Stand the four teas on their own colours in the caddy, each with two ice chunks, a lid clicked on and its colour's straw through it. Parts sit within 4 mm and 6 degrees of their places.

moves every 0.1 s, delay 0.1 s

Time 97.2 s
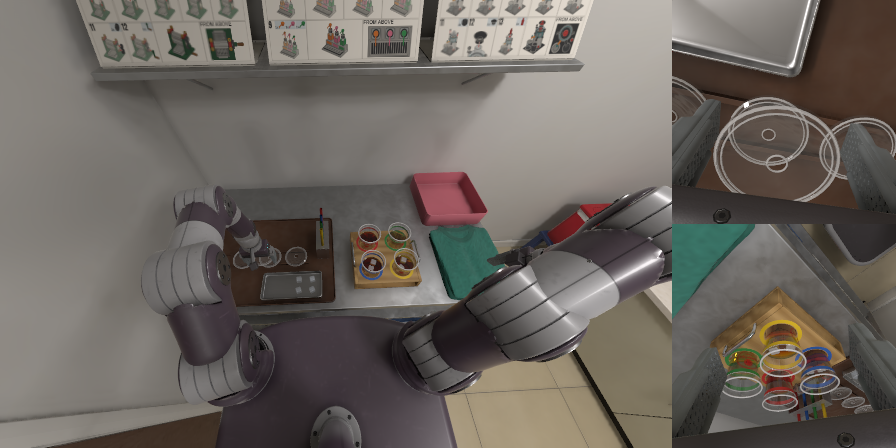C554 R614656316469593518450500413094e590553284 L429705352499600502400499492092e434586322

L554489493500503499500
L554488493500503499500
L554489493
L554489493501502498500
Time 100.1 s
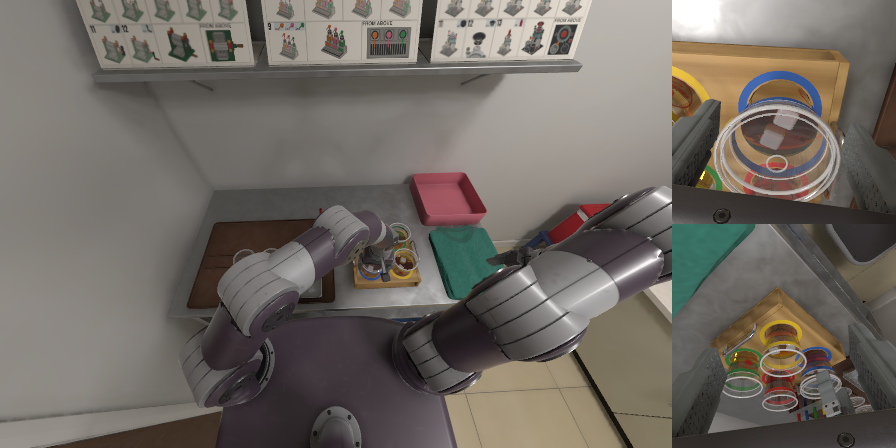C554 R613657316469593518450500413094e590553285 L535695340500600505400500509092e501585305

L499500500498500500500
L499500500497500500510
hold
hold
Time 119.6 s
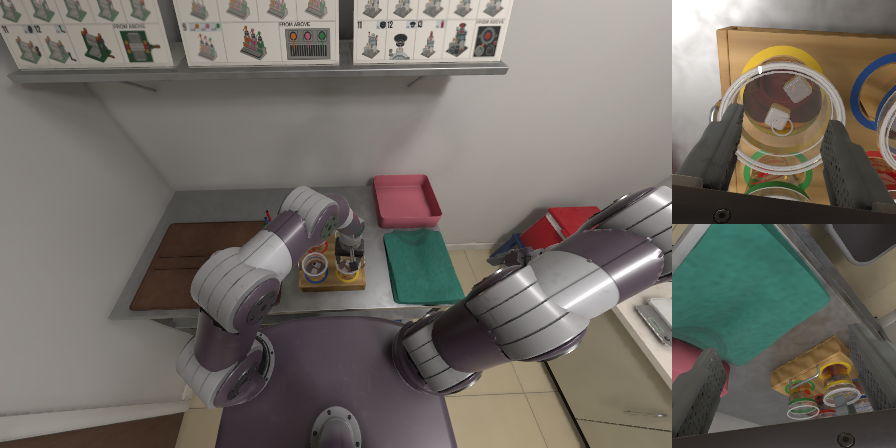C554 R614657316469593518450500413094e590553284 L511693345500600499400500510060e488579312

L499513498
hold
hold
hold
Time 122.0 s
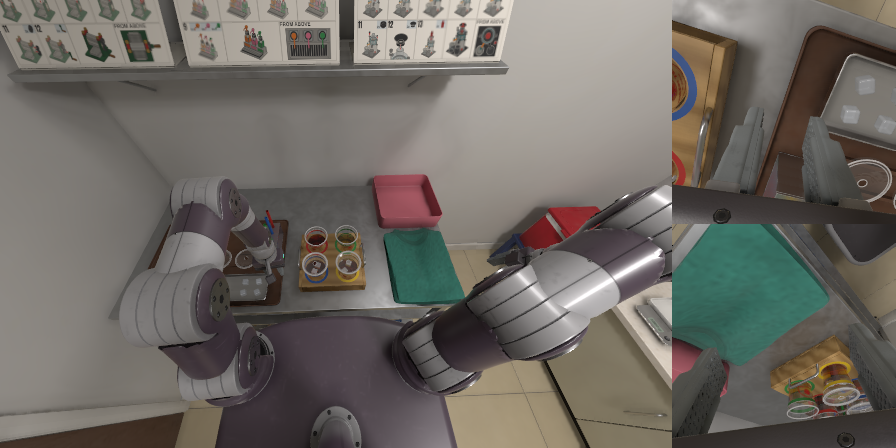C554 R614656316468593518450500413094e590552285 L443695334501600500401501484032e444571312

L450523490500494501500
L450523490500494501500
L450523491501495501500
L453521491501495501500
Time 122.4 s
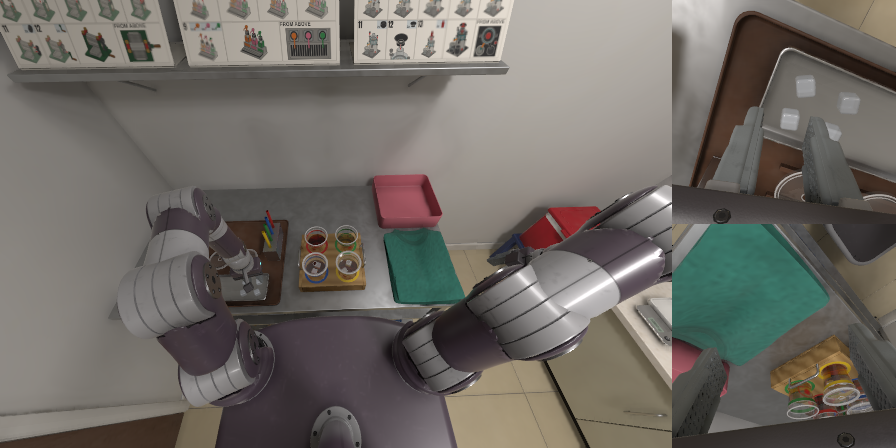C554 R614656316468593518450500413094e590552285 L422704330501600499403501476032e429580313

L462517492500496501500
L473512494500497502500
L485506497
hold
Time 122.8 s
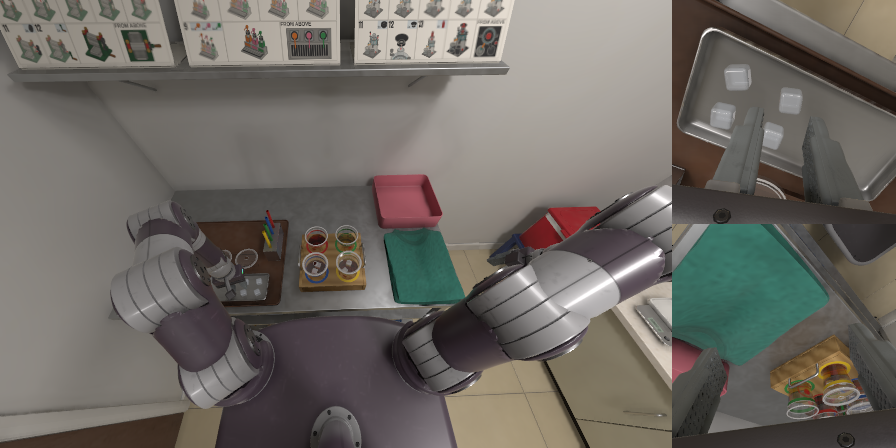C554 R614656316469593518450500413094e591552285 L407712327501600500404501470032e417588311

hold
L500499499500500500500
L499500499
hold
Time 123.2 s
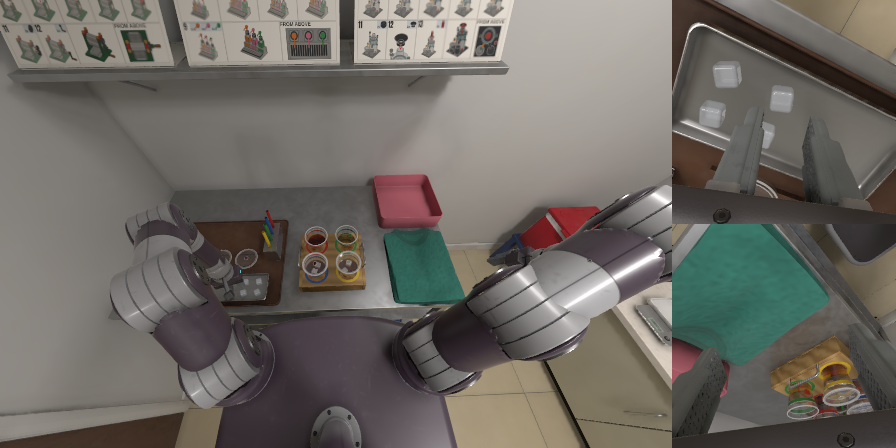C554 R614656316469593518450500413094e590552285 L405712327500600500405500470032e416588311

L499501500
L500507502500503500500
L500515505500506500500
L500522506500506500500
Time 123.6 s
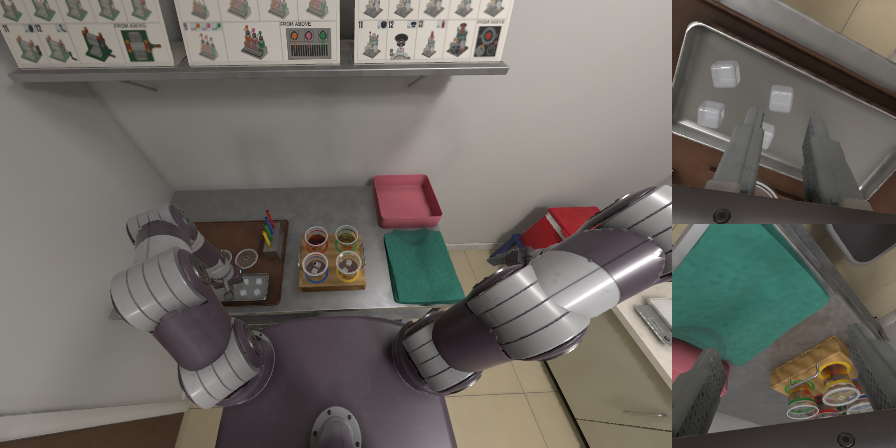C554 R614656316469593518450500413094e591552285 L405714328500600500404500472032e416590312

L499526505500505500500
L499523502
L500517499
L500509499
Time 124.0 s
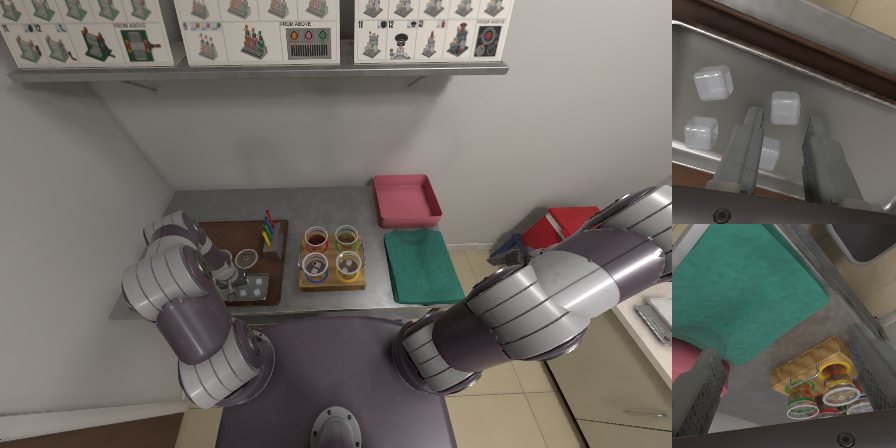C554 R614656316469593518450500413094e591552284 L405724330500600499402500478032e415600314

hold
hold
L500499499501500500486
hold
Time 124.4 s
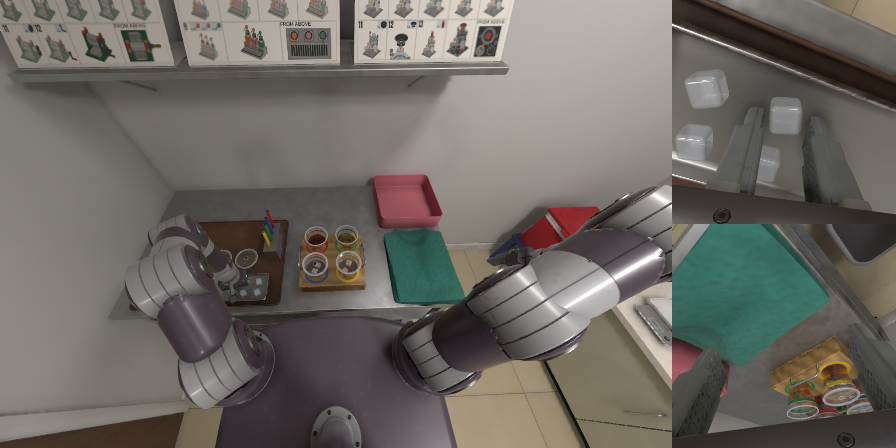C554 R614656316469593518450500413094e591552285 L405727330500600499402500478032e415602315

hold
hold
hold
hold
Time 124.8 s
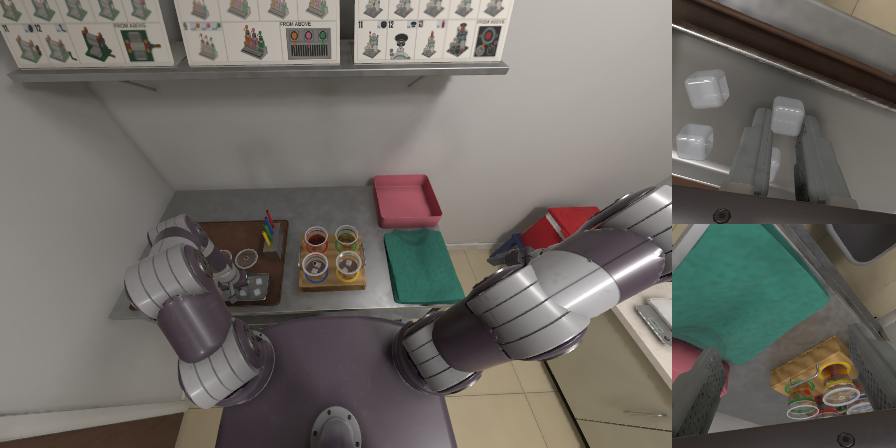C554 R614656316469593518450500413094e591552285 L405727330500600500402500478021e415602315

hold
hold
L501500499
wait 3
L500487499
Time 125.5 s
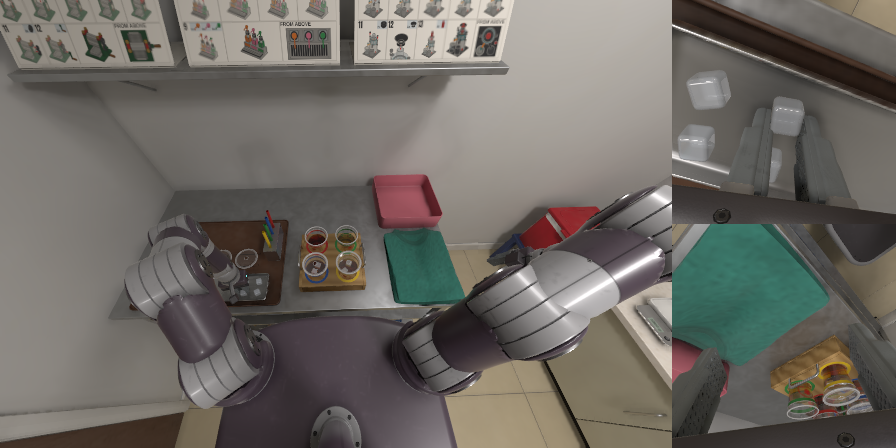C554 R614656316469593518450500413094e591552285 L406727330500600500402500478021e415602315

L502473500
L512465505500501500500
L524464509499502500500
L535467514499503500500
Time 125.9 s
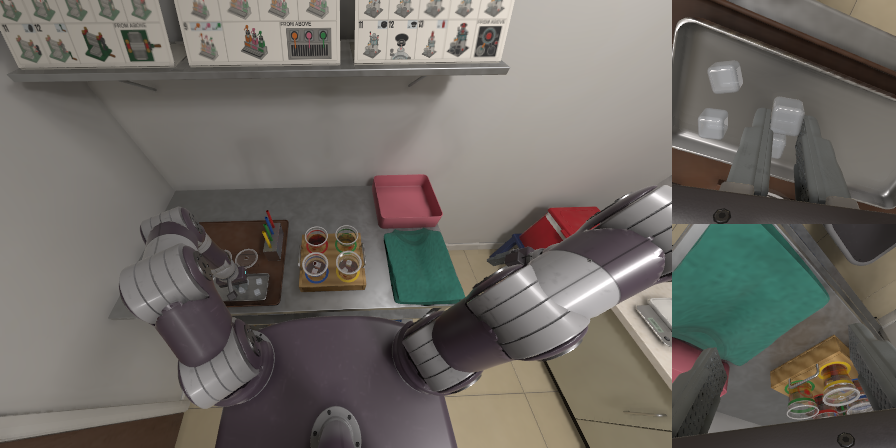C554 R614656316469593518450500413094e591552285 L408718331500600501402500479021e418593314

L542470518500503499500
L544472519500503499500
L544471519500503499500
L545471518500504499500
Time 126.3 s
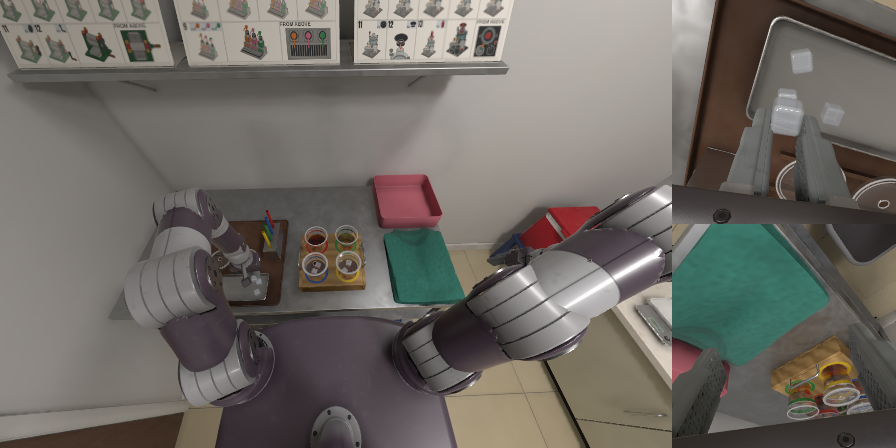C554 R614656316469593518450500413094e590552285 L424705338499600500401499483021e431581316

L545472518501504498500
L545473518500504498500
L546475519500503499500
L547478520500503499500
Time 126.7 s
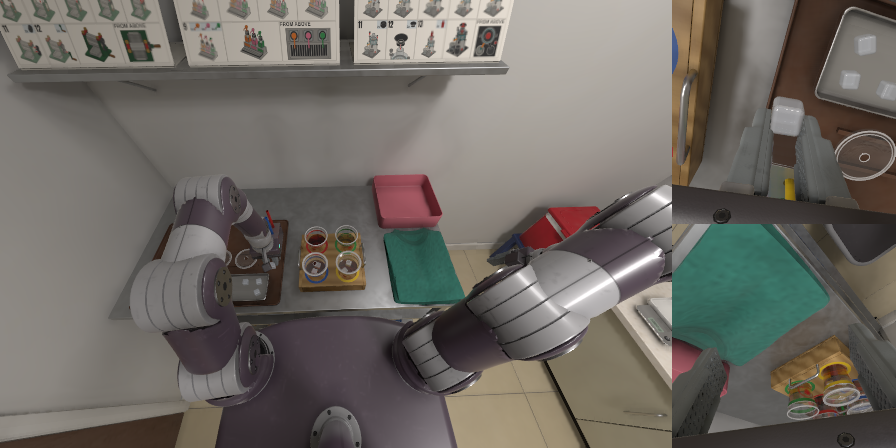C554 R614656316469593518450500413094e590552285 L443693346499600500401499488021e446572316

L548482520500504499500
L549486521500504499500
L550491521501504498500
L550495521501504498500
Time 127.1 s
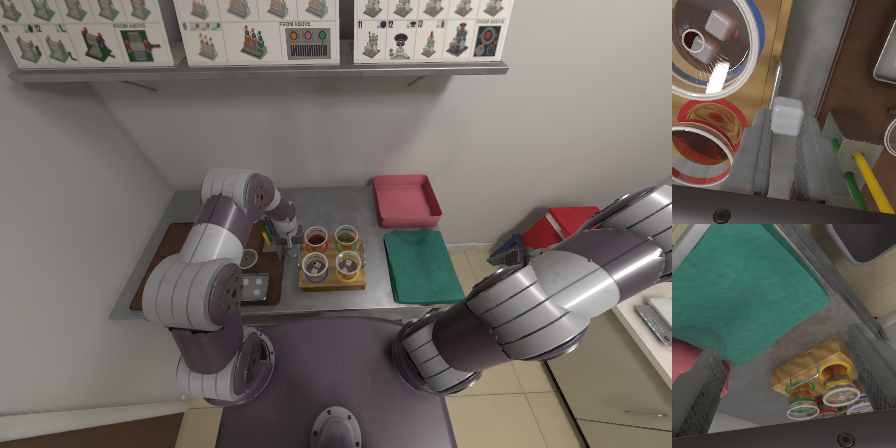C554 R614656316469593518450500413094e590552285 L463685355499600500400499494021e458570317

L550499521501504499500
L551501521501504499500
L551502521501504499500
L550503521501504499500
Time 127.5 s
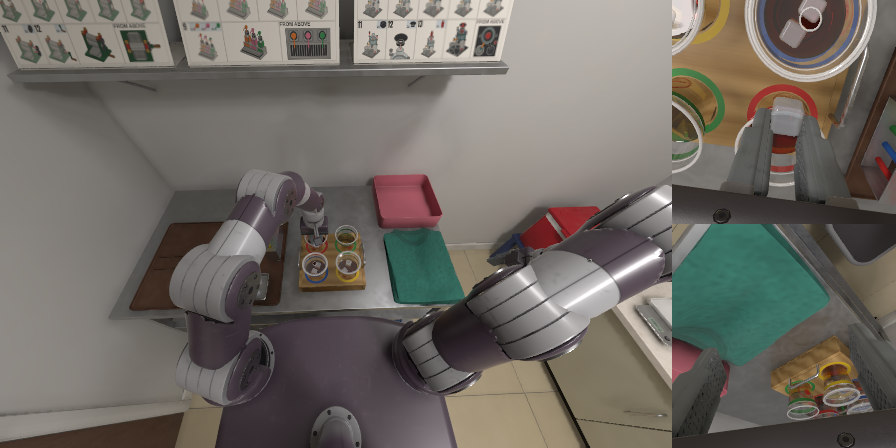C554 R614656316469593518450500413094e590552284 L484685364500600501400500499021e470575320

L549504521501504499500
L543509518501504499500
L536515515501503499500
L522525509
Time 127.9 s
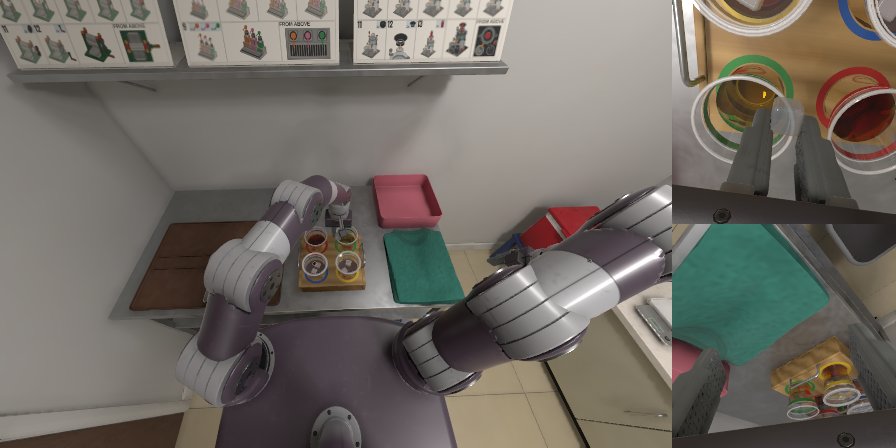C554 R614656316469593518450500413094e590552284 L504688373500600501400499505021e481586324

L509533504501501499500
L502533500
L500527499501500499510
L499517499501500499506
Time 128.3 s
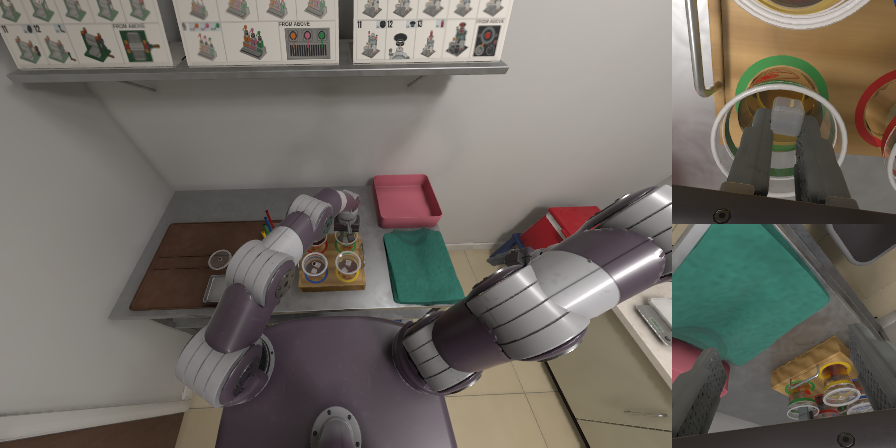C554 R614656316469593518450500413094e590552284 L511700375500600501400500507021e485600326

L499507500
hold
hold
L499499499500500500500
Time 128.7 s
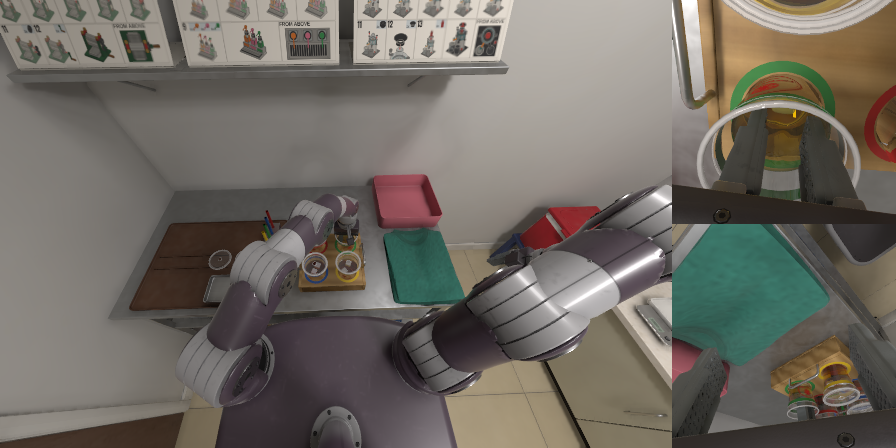C554 R614656316469593518450500413094e590552284 L511705375501600501400501507027e485604327

hold
hold
hold
hold
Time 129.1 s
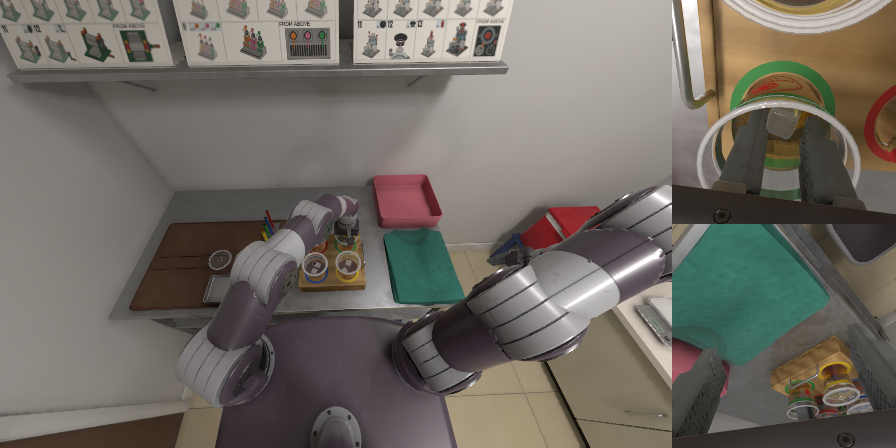C554 R614656316469593518450500413094e590552284 L511705375501600501400501507027e485604327

hold
hold
hold
hold
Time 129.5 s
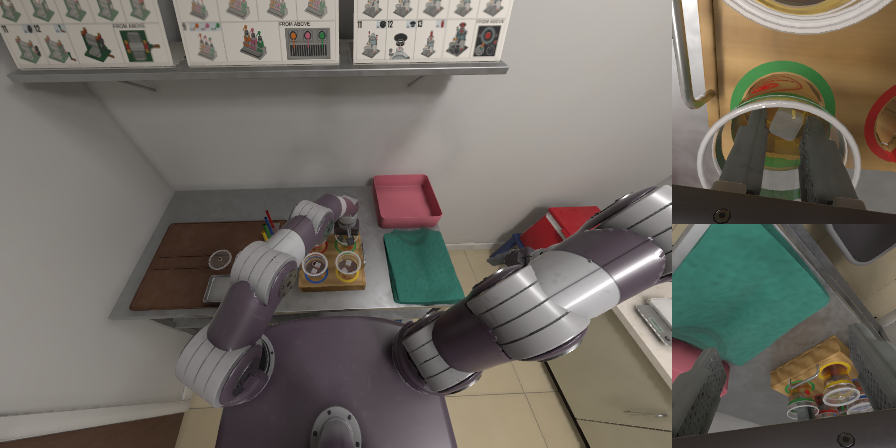C554 R614656316469593518450500413094e590552284 L511705375501600501400501507027e485604327

hold
hold
hold
hold
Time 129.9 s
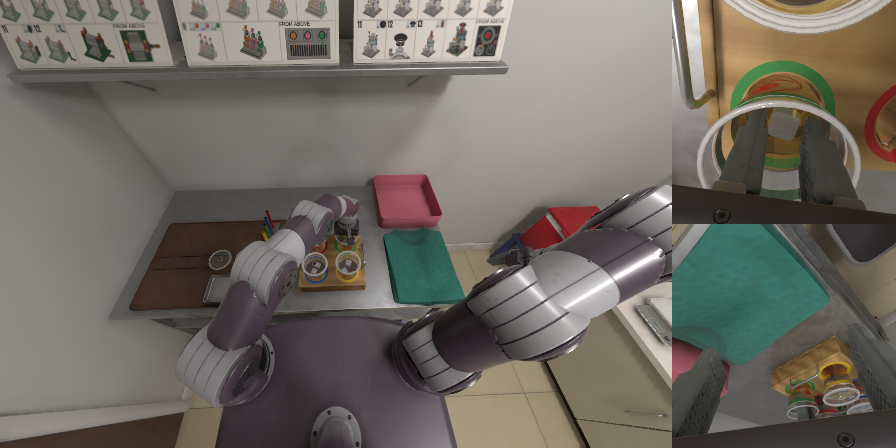C554 R614656316469593518450500413094e590552284 L511705375501600501400501507027e485604327

hold
hold
hold
hold
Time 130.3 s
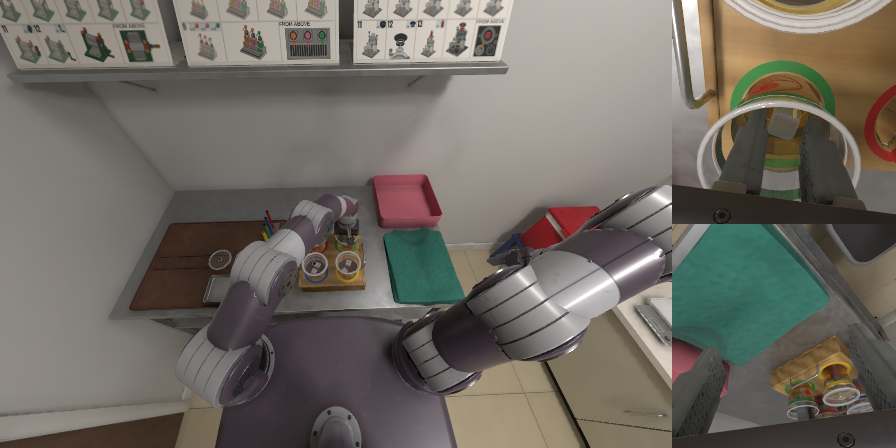C554 R614656316469593518450500413094e590552284 L511705375501600501400501507027e485604327

L498486498
L498474498
L497466498
L493466496
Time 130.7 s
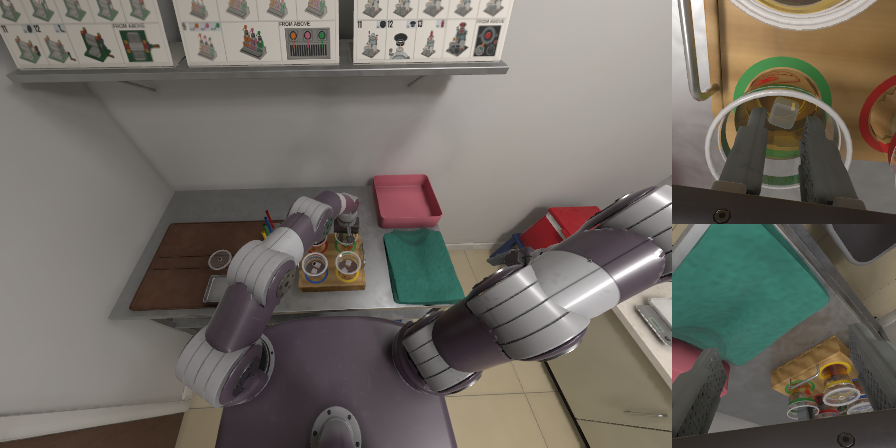C554 R614656316469593518450500413094e590552284 L511700375501600502400501507027e485599326

L482474493500499500500
L470487489499498500500
L459496485499498500500
L452500482499498501500
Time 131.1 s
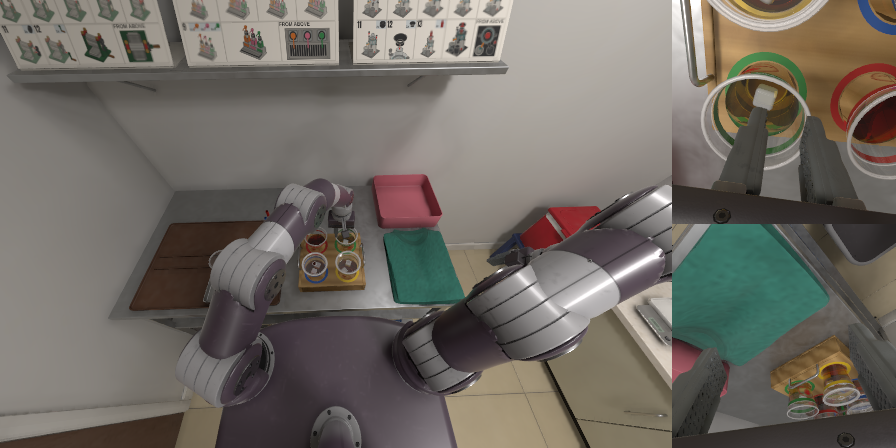C554 R614657316468593518450500413094e590552284 L504690373501600502400501505027e480587324

L449502481499498501500
L449502481499498501500
L448503481500497500500
Re500499500 L448504481500497500500e471493493
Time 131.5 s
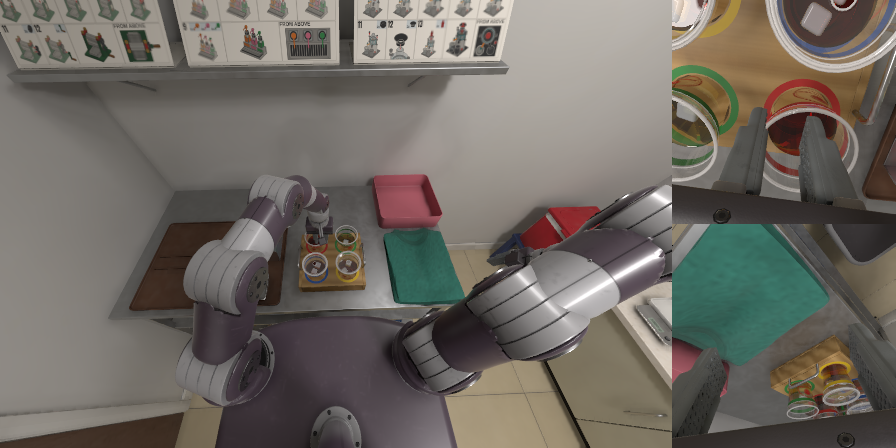C554 R614656316468593518450500413094e590552284 L483690366501600501400501502027e470579322

L448505481499498501500
L449507481499498501505
L449509482499498501500
L450511482499498501500
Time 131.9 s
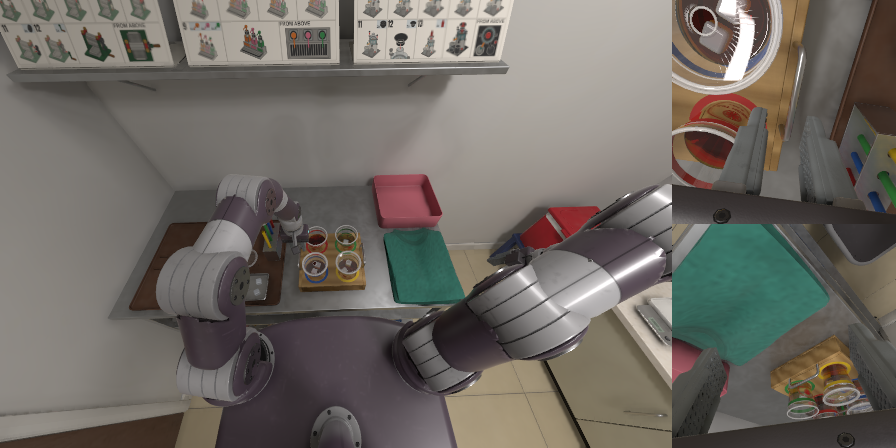C554 R614656316469593518450500413094e590552285 L462692358501600501400501499032e457577320

L450513482500498501500
L450516481500498501500
L450517482500497501500
L451517482
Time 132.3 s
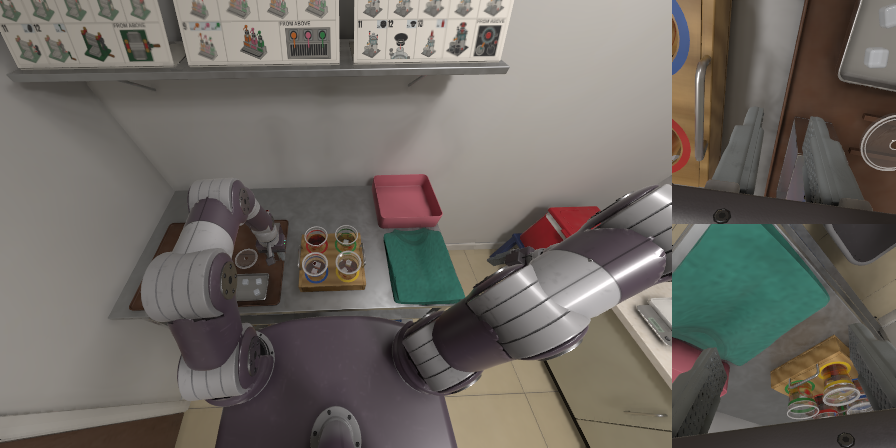C554 R614656316468593518450500413094e590552284 L441698351501600500400501496032e444579319

L452518482500498501500
L452518482500497501500
L453518483
L455517484500498501500
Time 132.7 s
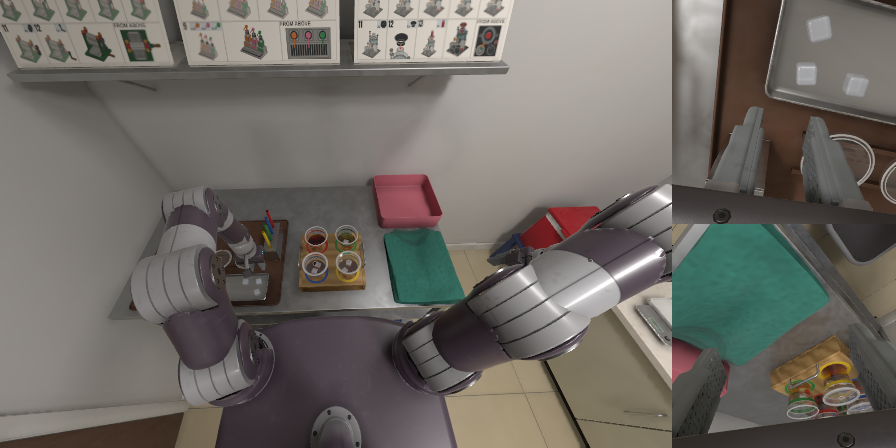C554 R614656316469593518450500413094e591552285 L421706344501600500400501492032e430584318

L463514486499498501500
L473509489
L485504494
hold
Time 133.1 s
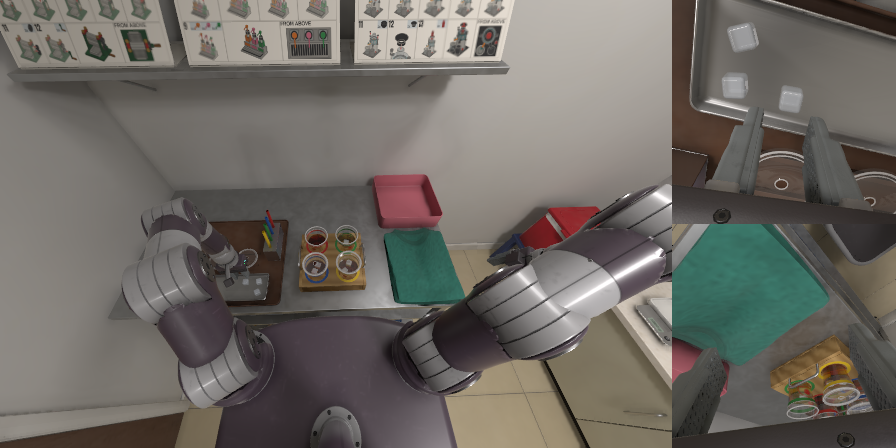C554 R614656316469593518450500413094e591552285 L406712339501600500401501490032e419590316

hold
hold
hold
hold
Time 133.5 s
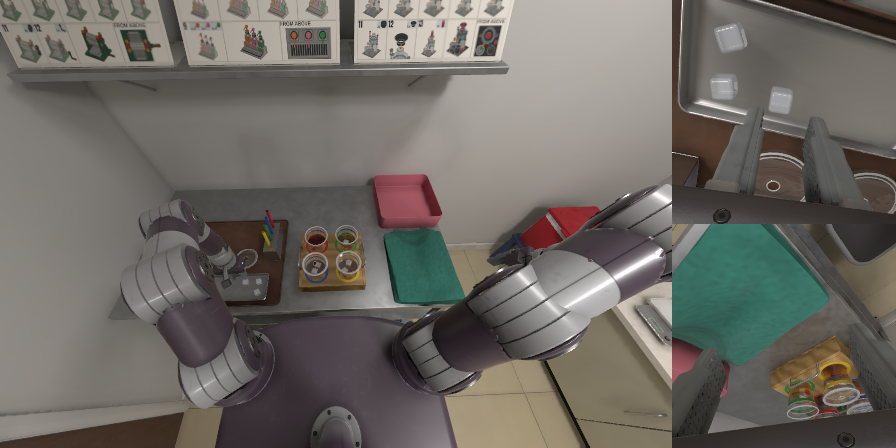C554 R614656316469593518450500413094e591552285 L405712339500600500401500490032e418591315

L500508497500502500500
L501516495501504500500
L502523494501505500500
L501526496500504500500
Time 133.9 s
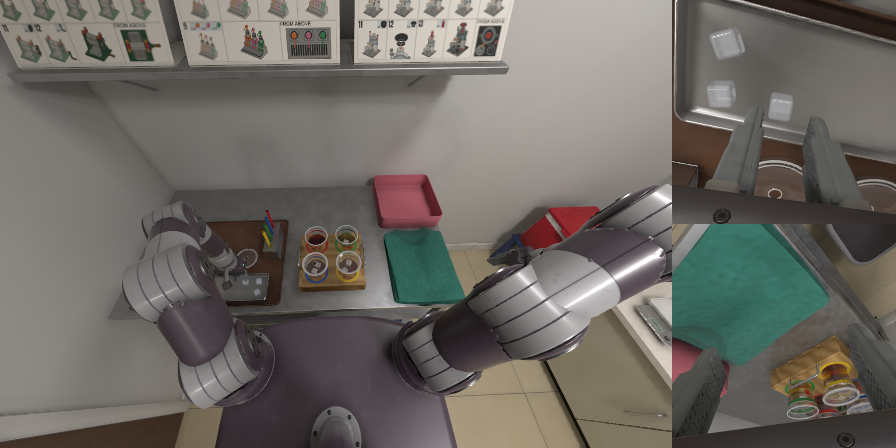C554 R614656316469593518450500413094e591552285 L405716338500600500400500492032e418593316

L500524497500502500500
L500517498
L500509499
hold
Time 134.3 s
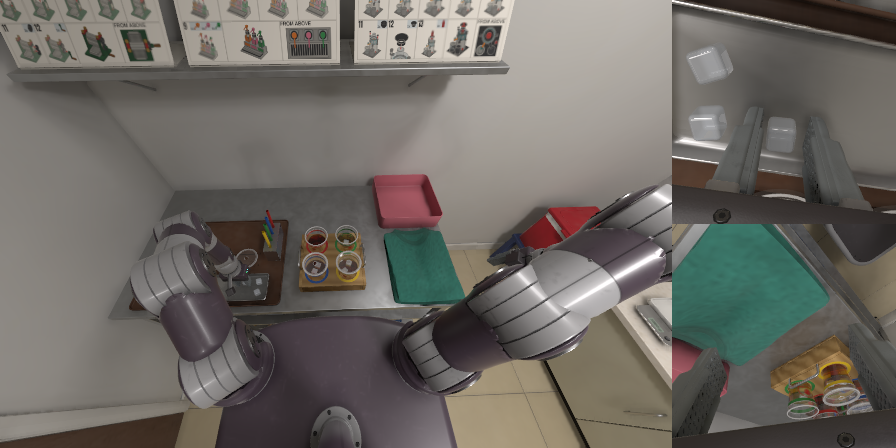C554 R614656316469593518450500413094e591552284 L406726336500600500400500496032e417602317

L500499499
L500499498500500500485
L500499499
hold
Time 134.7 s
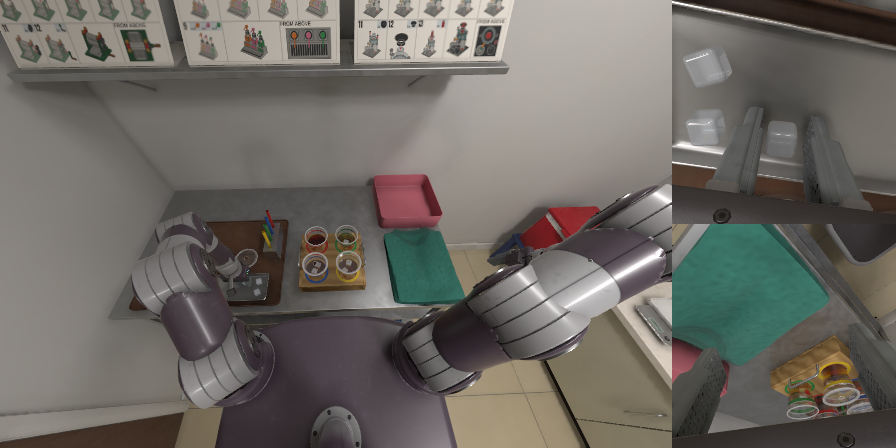C554 R614656316469593518450500413094e591552285 L406726337500600500400500496032e417603317

hold
hold
hold
L500487499
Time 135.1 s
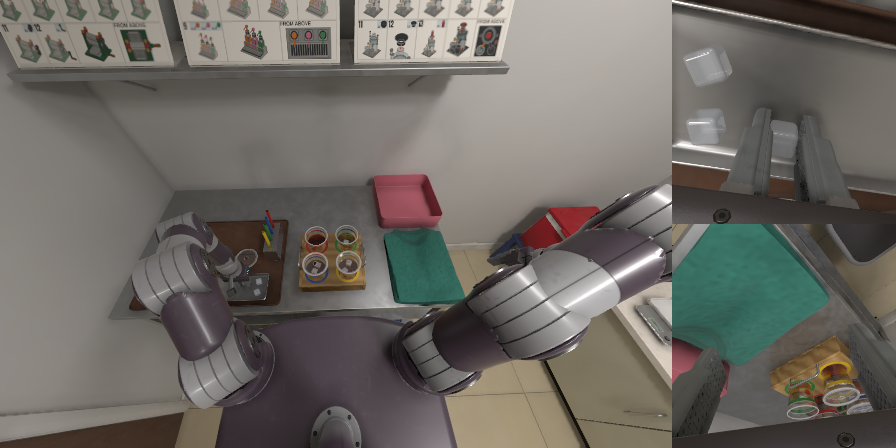C554 R614656316469593518450500413094e591552285 L406726337500600500400500496021e417603317

L502474500
L512467504500501500500
L524467508
L535469513500502500500
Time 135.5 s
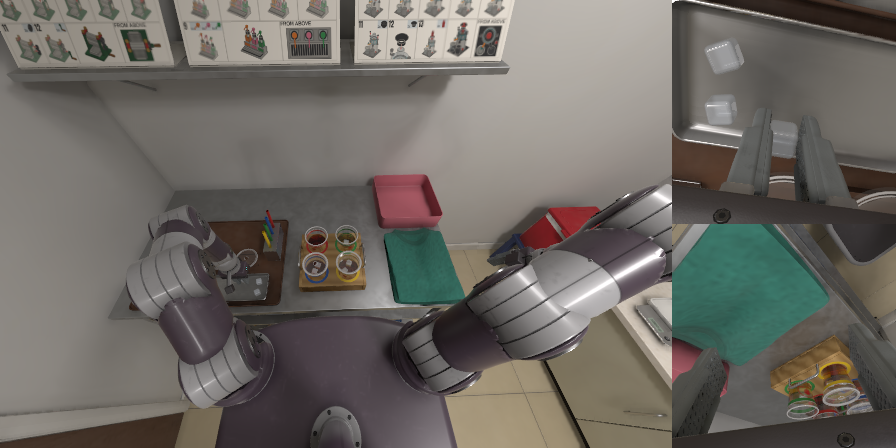C554 R614656316469593518450500413094e591552285 L408718337500600500400500497021e419595317

L542473517
L546475518500502499500
L546476517
L546476517501502498500
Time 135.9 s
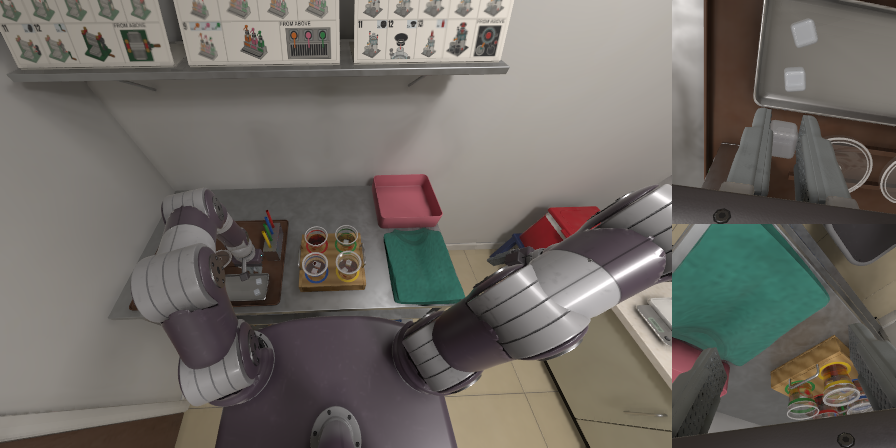C554 R614656316469593518450500413094e590552285 L424706344499600500400499499021e432584319

L546475518501502498500
L547476518501502499500
L547478518500502499500
L548481518500502499500
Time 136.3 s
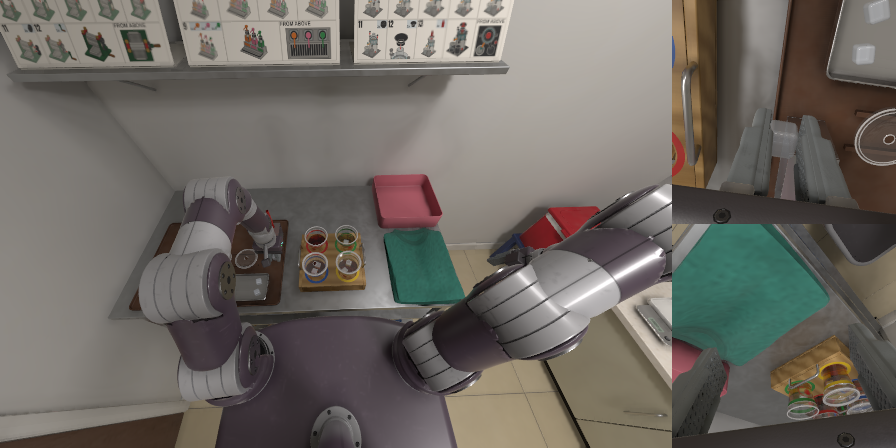C554 R614656316469593518450500413094e590552285 L444696352499600502400499501021e446576319

L549483519500502499500
L549487519501502499500
L550490520501502498500
L551493520501502498500
